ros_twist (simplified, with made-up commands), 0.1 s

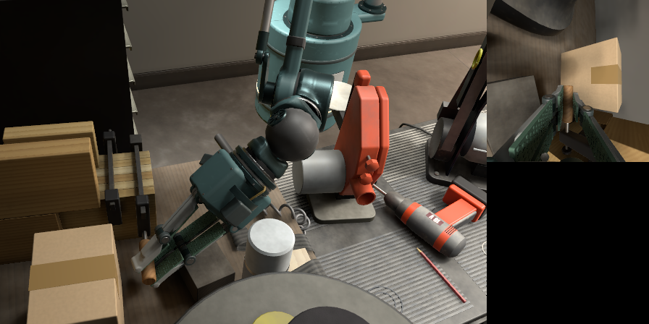R 728 -638 70, 16 -79 -59, -7 -60 80, 20. Camera 1201 -701 738, -67 29 -68, 33 94 8

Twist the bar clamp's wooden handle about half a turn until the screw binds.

twist: {linear: {x: 0.000, y: 0.000, z: 0.000}, angular: {x: 0.00, y: 0.00, z: 0.00}}
gripper: {position: 0.035}
